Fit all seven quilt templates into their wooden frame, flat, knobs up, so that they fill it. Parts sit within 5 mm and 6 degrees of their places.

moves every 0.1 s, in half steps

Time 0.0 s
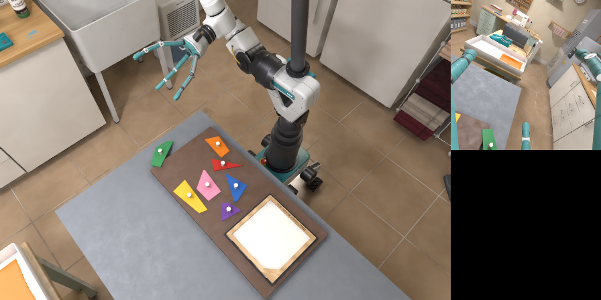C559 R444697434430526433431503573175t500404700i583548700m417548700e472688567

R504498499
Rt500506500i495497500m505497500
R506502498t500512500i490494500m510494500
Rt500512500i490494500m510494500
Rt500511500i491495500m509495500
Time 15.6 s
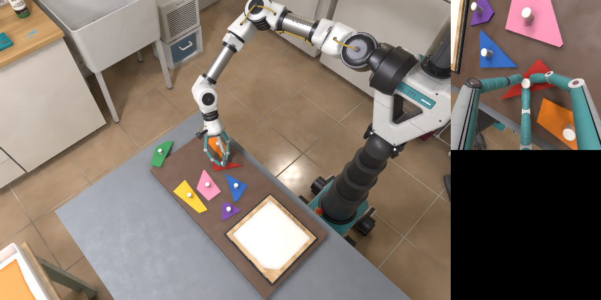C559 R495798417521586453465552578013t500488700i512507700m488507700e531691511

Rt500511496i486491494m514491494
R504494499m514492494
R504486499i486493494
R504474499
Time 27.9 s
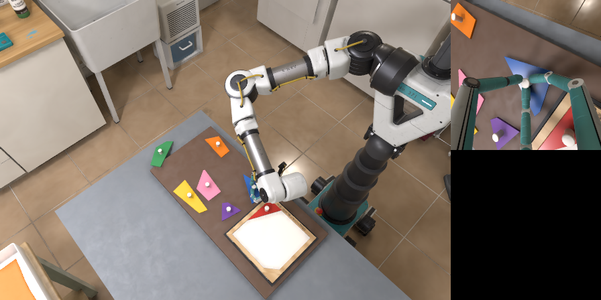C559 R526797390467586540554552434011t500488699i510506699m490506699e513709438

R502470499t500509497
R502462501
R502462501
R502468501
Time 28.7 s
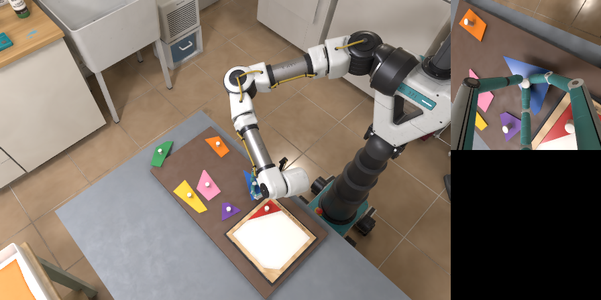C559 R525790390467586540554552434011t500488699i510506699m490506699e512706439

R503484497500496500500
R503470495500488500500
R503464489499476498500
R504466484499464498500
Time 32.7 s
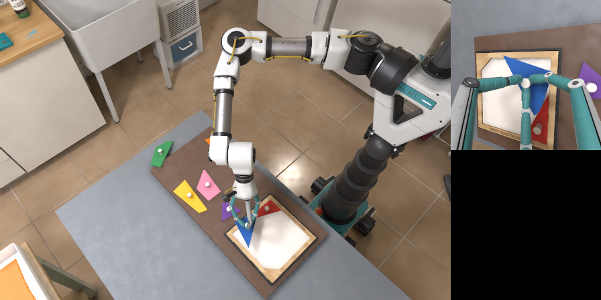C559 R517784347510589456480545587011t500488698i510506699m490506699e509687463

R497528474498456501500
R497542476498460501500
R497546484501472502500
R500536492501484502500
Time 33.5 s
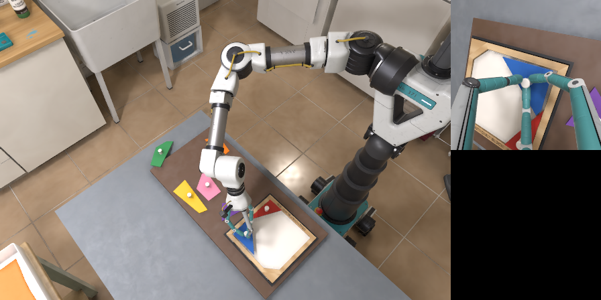C559 R517793343519589459460545580011t500488699i511506699m491507699e509696455

R502502501501500502500
R502508501502500501500e499496496
R502512501t500505498i490497496m508495496
R502512499i489497496m508494496
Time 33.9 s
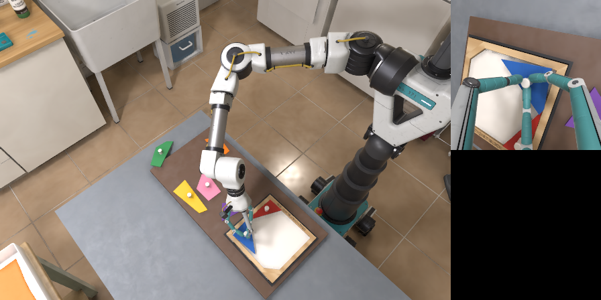C559 R517795344519590460460544580012t500488699i511506699m490507699e509695454

R498508501t500505499
R494504500
hold
R498502501t500504499i493497498m507496498
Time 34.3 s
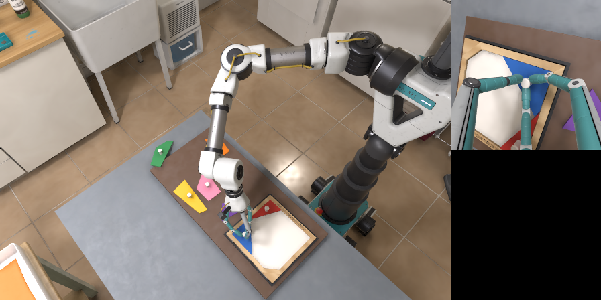C559 R515796344519590460460544580012t500488699i510507699m489506699e509696454

R502500499t500501499i498499499m503499499
R502498499t500499500i501500500m500501500
Rt500499500i502501500m500501500
Rt500498500i502501500m499501500
Rt500497500i503501500m499501500
Rt500495500i505503500m496503499
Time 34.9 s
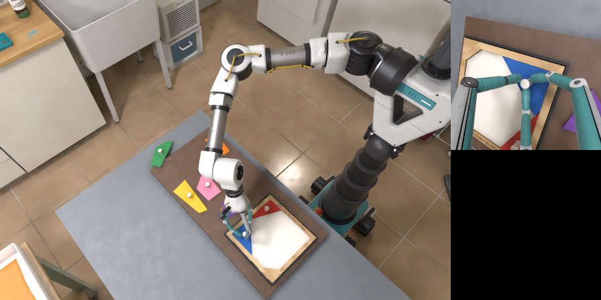C559 R515796343519590460460544580018t500485699i513508699m487508699e509696454

Rt500495500m496503499
R504496501i503502500m496502500
R502488501501502502500
R501472504501504502500i501500501m499500501
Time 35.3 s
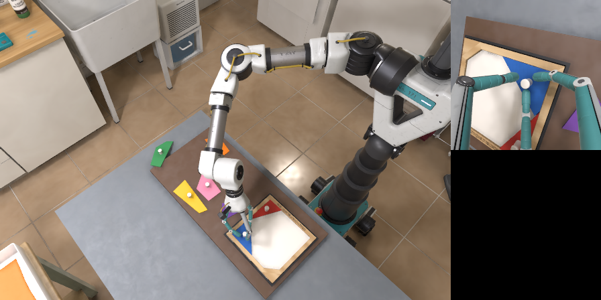C559 R515796344519590460460544581028t500480699i517510699m483510699e509696454

R496454507500512500500
R487440514499526498500i501500500
R481440520498538499500
R476456524498546501500
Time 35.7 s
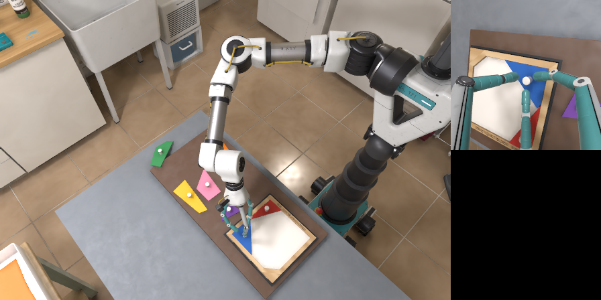C559 R513788345514590458471544585029t500480699i518510699m482510700e509691459

R476474526498548501500
R476488524498548499500
R476494524498548499500
R476498524498548501500
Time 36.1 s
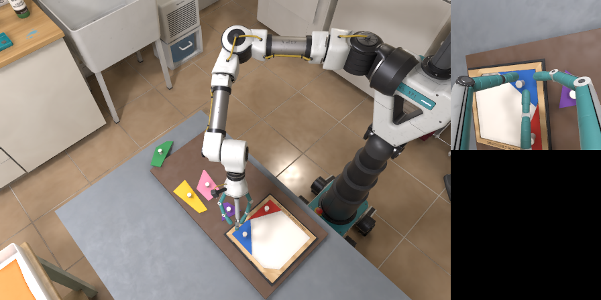C559 R507785350501589454497546589029t500480699i518510699m482510700e510687465

R476498524500548500500e502484514
R475498522500548500500e501484512
R475498522498548501500e501486512
R475498522498548501500e501488510
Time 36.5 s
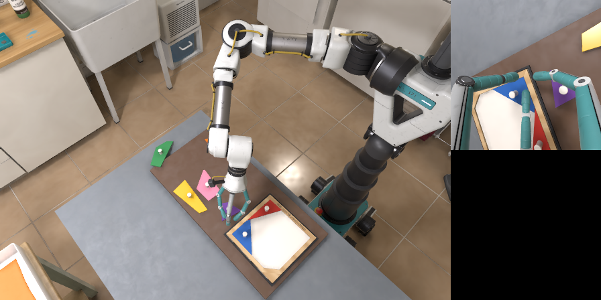C559 R501785354488588455523547585029t500480699i518510699m482510700e510684467

R476498524498548501500
R475496522499548502500
R475498520501548502500
R477496519501548502500
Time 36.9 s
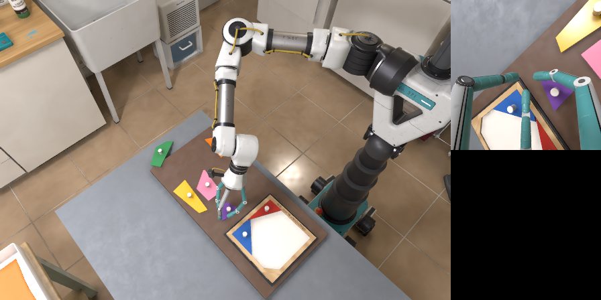C559 R495785358475588459546548575029t500480699i518510699m482510700e510683468

R477498519499548502500
R475498520499548502500
R475498520499548502500
R475496520499548502500
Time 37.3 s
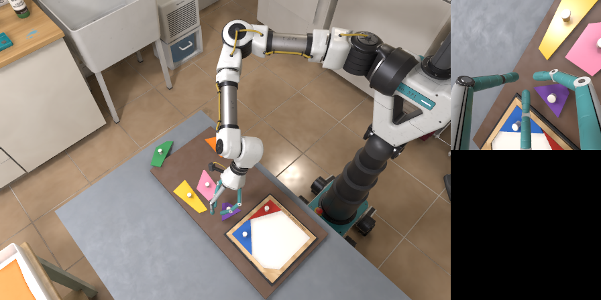C559 R490785362463587468565549558029t500480699i518510699m482510700e510684466

R475498520499548502500e497500482
R474496518499548502500
R474498518501548502500
R472498519501548502500
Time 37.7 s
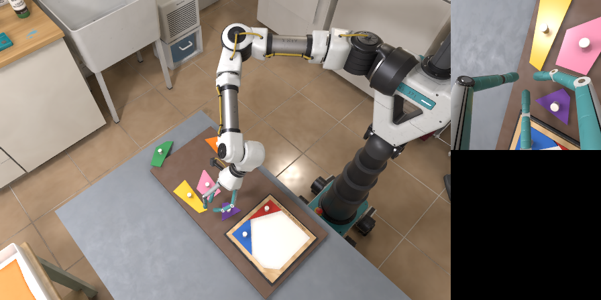C559 R484785366455587479579550536029t500480699i518510699m482510700e509684462

R472498519501548502500
R472496519501548502500
R472496519499548504500
R472498519499548504500e499506467
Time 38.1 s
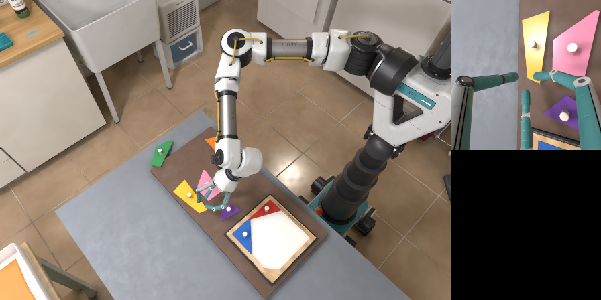C559 R478784371450586493585551512029t500480699i518510699m482510700e509685457

R472498519501548504500e498500465
R472496517501548502500
R470498517501546502500
R470498519501546502500
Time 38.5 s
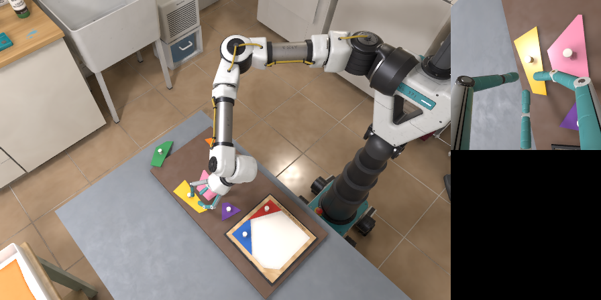C559 R473785375449585508584552487029t500480699i518510699m482510700e508686451

R470498519501548504500
R470500517501548504500
R470508517501546502500
R472516517501544502500
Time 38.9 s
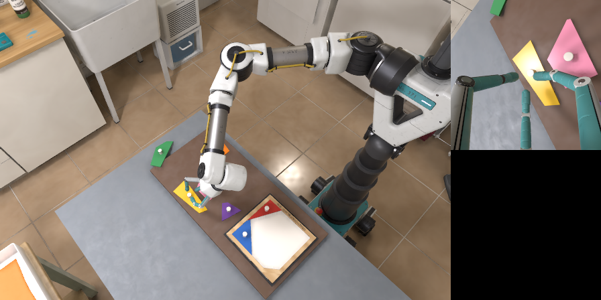C559 R467785379452585523577553464029t500480699i518510699m482510700e509688444

R477522515501536502500
R486524510501526502500
R493520506501514502500
R499510502
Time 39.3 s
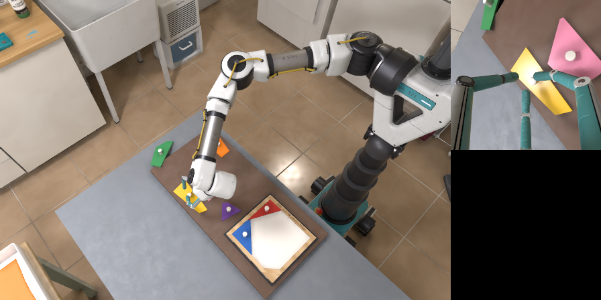C559 R464790382456584531569554451029t500480699i518510699m482510700e509691440

hold
hold
hold
R502512501
R502524501
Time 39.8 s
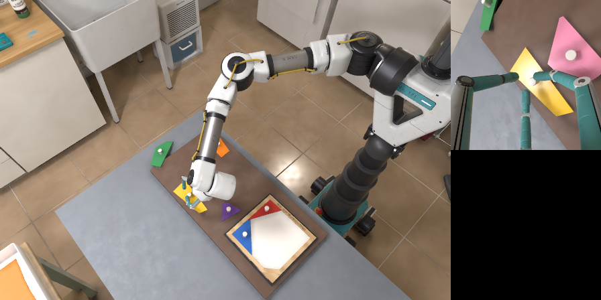C559 R463791382456584532568554451029t500480699i518510699m482510700e509692439

R502534499
R502532499
R504524499
R504514501
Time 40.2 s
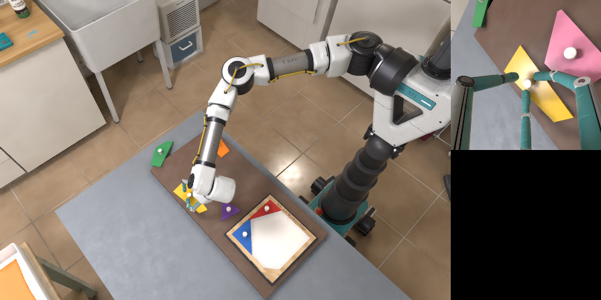C559 R463797382456584532568554451029t500480699i518510699m482510700e510695438

R504506499
hold
hold
Rt500502500i498499500m502499500
Rt500504500i496498500m504498500
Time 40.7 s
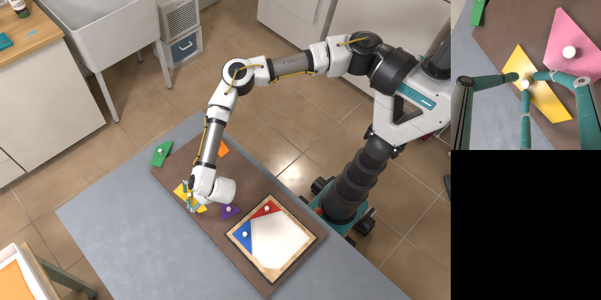C559 R463798382456584532568554451027t500480699i518510699m483510699e510696438

Rm504498500
Rt500504500i496498500m504498500
R502496501t500504500i496498500m504498500
Ri496498500m504498500
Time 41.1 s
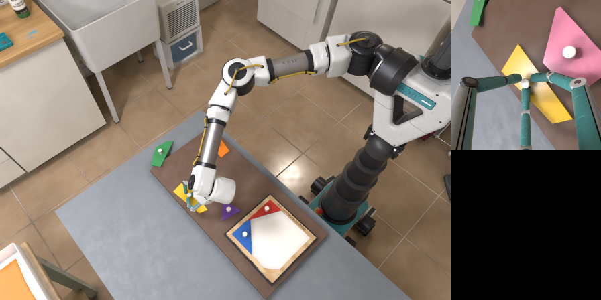C559 R463798382456584532568554451016t500486699i513507699m488507699e510696438

Rt500504500i496498500m504498500
Rt500501500i498499499m502499499
Rt500504498i493496497m507496497
Rt500508497i488493495m512493495
Rt500510496i487493494m514492494
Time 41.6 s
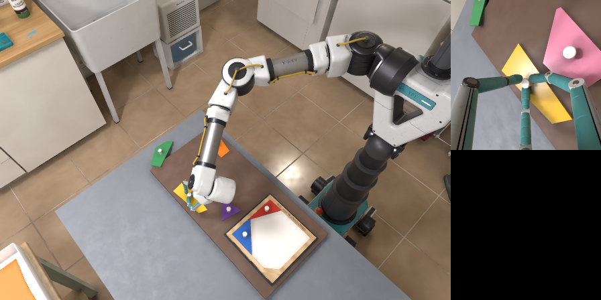C559 R463798382456584532568554451012t500488699i511506699m490506699e510696438

R504488499i487493495
R504480499t500509497
R502468499
R502460501
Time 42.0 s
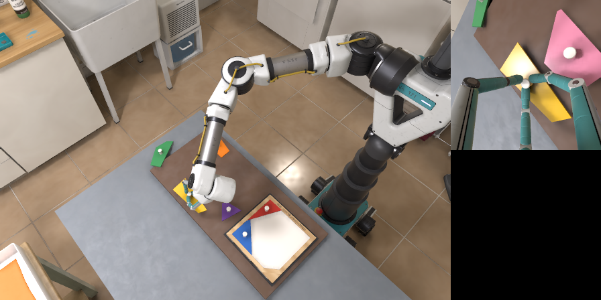C559 R463795382456584531568554451011t500488698i511506699m490506699e510695438

R502462501
R504468501
R504480499
R502488499
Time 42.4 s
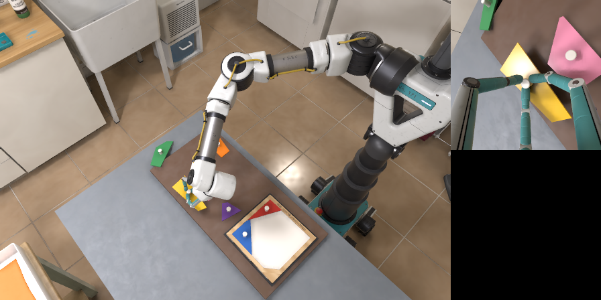C559 R463790382456584531568554451011t500488698i511506699m490506699e509692440

hold
hold
hold
R510484499500494500500
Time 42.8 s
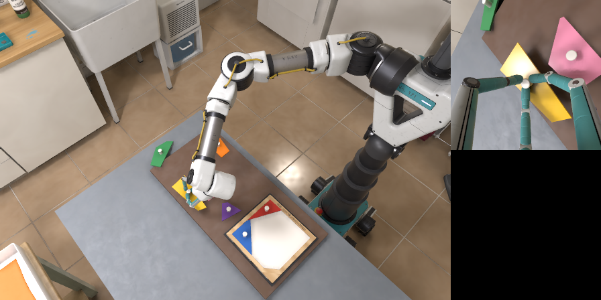C559 R463790382456584531568554451011t500488698i511506699m490506699e509692440

R518472497500488500500e497482511
R532464495500476500500
R545466491500464500500
R553476489499456498500
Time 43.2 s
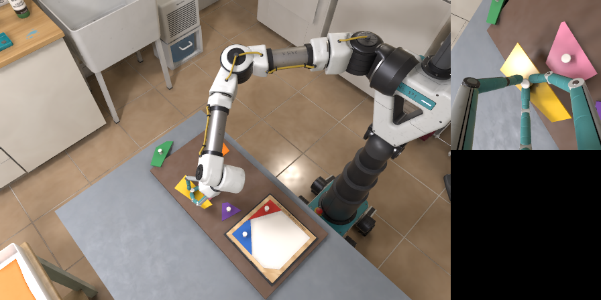C559 R468785380452584524575554463011t500488698i511506699m490506699e509688444

R555484488499454498500
R555492488499454498500
R555496488499454498500
R555496488500454500500
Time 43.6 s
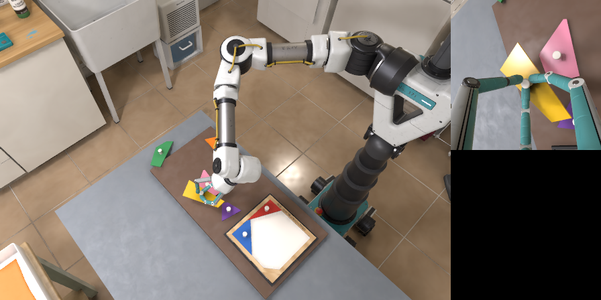C559 R477784377448585509583553485011t500488698i511506699m490506699e508686451

R555496488500454500500e501492537
R555496488500454500500i487494495m514494494e501488533
R552496487501452498500
R553498489501452498500
